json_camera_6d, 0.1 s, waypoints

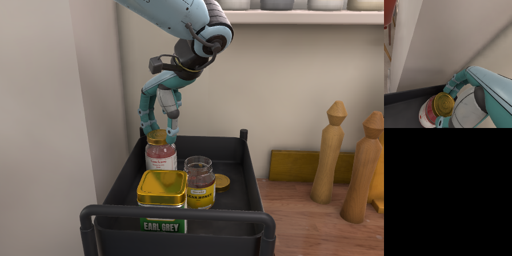R -70 9 688, -1 92 38, -66 -29 69, 52, tips 18 22 148, 28 92 149, 7 91 149, -12 49 68, -26 49 61. Camera 1069, 0 -92 -38
{"arm": {"position": [-0.070, 0.009, 0.688], "rotation": [-0.752, 0.247, -0.611, -0.659, -0.290, 0.694], "gripper": 0.052, "thumb": [0.018, 0.022, 0.148], "index": [0.028, 0.092, 0.149], "middle": [0.007, 0.091, 0.149], "ring": [-0.012, 0.049, 0.068], "little": [-0.026, 0.049, 0.061]}}

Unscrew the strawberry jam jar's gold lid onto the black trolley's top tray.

{"arm": {"position": [-0.072, -0.021, 0.676], "rotation": [-0.746, 0.254, -0.615, -0.666, -0.286, 0.690], "gripper": 0.038, "thumb": [0.021, 0.057, 0.138], "index": [0.026, 0.073, 0.146], "middle": [0.007, 0.074, 0.144], "ring": [-0.012, 0.050, 0.067], "little": [-0.025, 0.049, 0.061]}}
